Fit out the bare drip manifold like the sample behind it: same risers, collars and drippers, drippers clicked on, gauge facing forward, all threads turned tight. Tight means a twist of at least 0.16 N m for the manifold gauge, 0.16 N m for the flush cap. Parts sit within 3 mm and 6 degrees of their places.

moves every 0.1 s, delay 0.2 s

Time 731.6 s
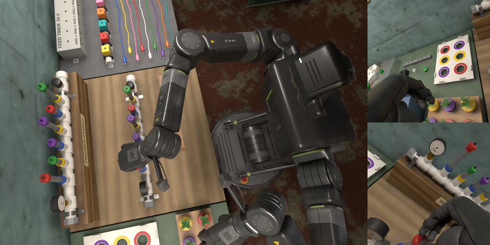C573 R461700271500600500402500482004t515537625i524556626m506555624r490540566l479539559e502662354 L520683227500600500576500565040t515481624i524426625m506425626r490460566l479461559e585660184

R501513501
R501515501500500499500m500503502
R502518501t501501500
R502520501m500504503
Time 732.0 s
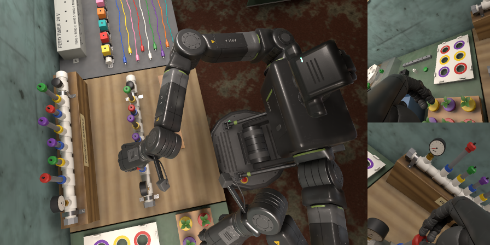C573 R461700271499600499402499482003t515537625i524556626m506555624r490540566l479539559e501663354 L520683227500600500576500565040t515481624i524426625m506425626r490460566l479461559e585660184

R499500501500500500500
R499500501501500499500t501500500i500499499 L498500500
Rt501499500m501505504
Rt500499500
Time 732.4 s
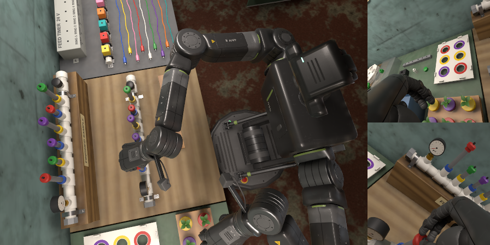C573 R461700272499600499402499482003t515538624i524557626m506555625r490540566l479539559e501663354 L520683226500600500576500566040t515481624i524426625m506425626r490460566l479461559e585660184

hold
Rm501506503 L502498502
R501502501
R501501501t500498500i500502500m500507502
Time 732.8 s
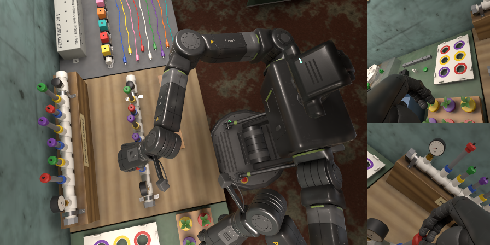C573 R461700271499600500402499482003t515537624i524556625m506555625r490540566l479539559e501663354 L520683226500600500576500565040t515481624i524426625m506425626r490460566l479461559e585660184

R503493502500500499500t500496500i500504501m500510502
R505483504t500498500i500502501m500509502
R512474512t500494500i500506500m500510500
R523474522t500489500i500510500m500507498
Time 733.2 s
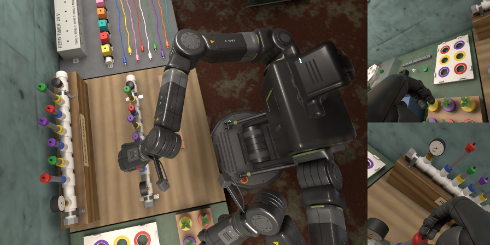C573 R461699272500600500402500482010t515535624i524559625m507562627r490540566l479539559e501663354 L520683226500600501576499565040t515481624i524426625m506425626r490460566l479461559e585660184

R533480533t500485500i500515500m500510498e499487534
R539489538t500483500i500517500m500512499e499489539
R541496540t500484500i500516500m500513500e500493539
R541500539e501495537
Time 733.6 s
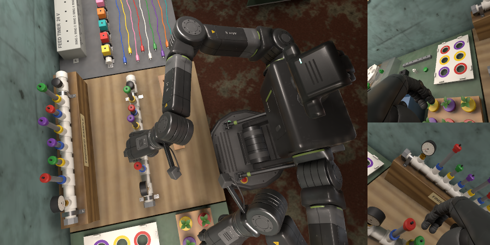C573 R470691280500600499402500482034t515523624i524571626m507573625r490540566l479539559e502658361 L520683226500600501576500565040t515481624i524426625m506425626r490460566l479461559e585660184

R535502534e501499530
R526501526e501500521
R516501515e500502512
R507499507e501498506
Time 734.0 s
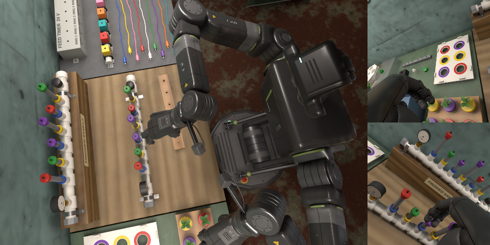C573 R484691293499600499402499482059t515510624i524584626m507584625r490540566l479539559e502655376 L520683227500600501576500565040t515481624i524426625m506425626r490460566l479461559e585660184

Re500500501
hold
hold
hold
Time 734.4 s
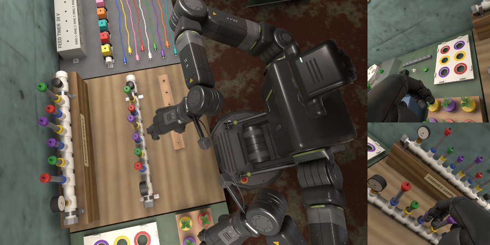C573 R487691296500600500402500482060t515509624i524584626m507584625r490540566l479539559e502656379 L520683226500600501576499566040t515481624i524426625m506425626r490460566l479461559e585660184

hold
hold
hold
hold
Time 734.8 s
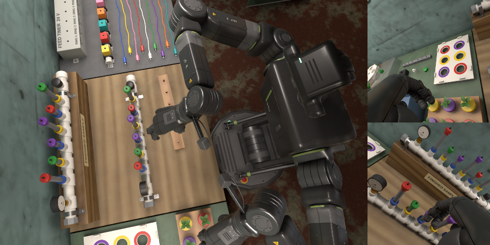C573 R487691296500600500402500482060t515509624i524584626m507584625r490540566l479539559e502656379 L520683226500600501576500565040t515481624i524426625m506425626r490460566l479461559e585660184

hold
hold
hold
hold
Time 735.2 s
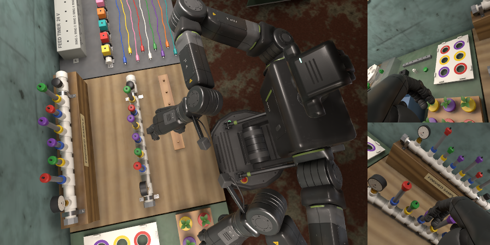C573 R487691296500600500402500482060t515509624i524584626m507584625r490540566l479539559e502656379 L520683226500600500576500565040t515481624i524426625m506425626r490460566l479461559e585660184

hold
hold
hold
hold
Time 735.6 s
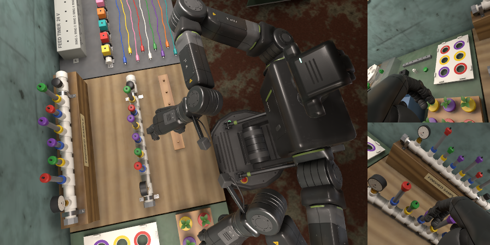C573 R487691296500600500402500482060t515509624i524584626m507584625r490540566l479539559e502656379 L520683226500600500576500565040t515481624i524426625m506425626r490460566l479461559e585660184

hold
hold
hold
hold
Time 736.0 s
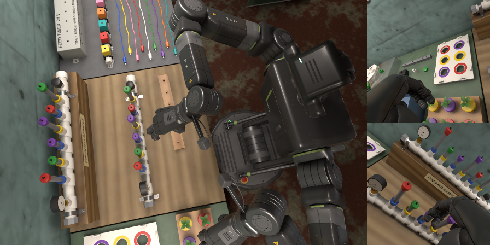C573 R487691296500600500402500482060t515509624i524584626m507584625r490540566l479539559e502656379 L520683226500600500576500565040t515481624i524426625m506425626r490460566l479461559e585660184

done
